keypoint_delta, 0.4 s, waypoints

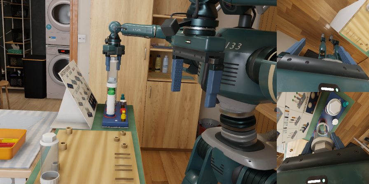R -115 250 1411, 0 100 0, 72 0 70, 56. L 123 140 558, 0 100 0, -43 0 90, 110. Base. Camera 515, 2 25 97, 100 -7 0

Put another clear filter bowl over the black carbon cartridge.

R500565500505501505496501496 L500500500 B500500500
